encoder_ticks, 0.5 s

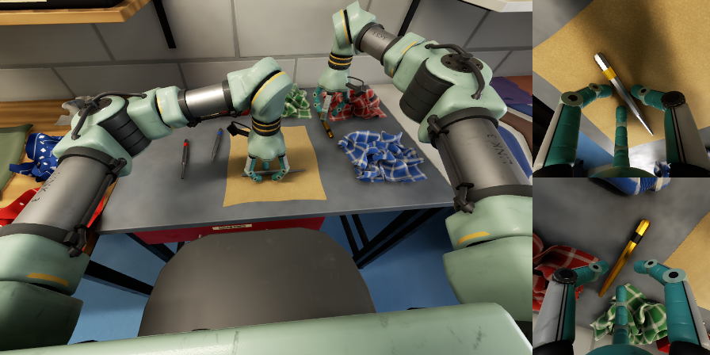R joints 96 21 -94 42 -123 114 71, 665 -254 825, 0 0 -100, -3 100 0, 42, tips 0 -29 147, 25 15 147, -25 14 147. L joints 86 8 -80 98 -136 125 45, 445 -36 797, 0 0 -100, 100 -1 0, 33, tips 0 25 147, 21 -12 147, -21 -12 147. Torso joints 182. Base. Head -5 51. Camera 102 -7 1211, 62 -5 -78, -8 -100 0
3145,2290,984,2523,646,3350,2857,42,0,-29,147,25,15,147,-25,14,147,3028,2140,1141,3160,495,3466,2561,33,0,25,147,21,-12,147,-21,-12,147,182,0,0,2048,1995,2633

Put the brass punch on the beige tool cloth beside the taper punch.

3133,2298,989,2541,645,3338,2868,43,0,-29,147,26,15,147,-26,15,147,3072,2138,1150,3142,534,3484,2514,36,0,26,147,22,-13,147,-23,-13,147,182,0,0,2048,1995,2633
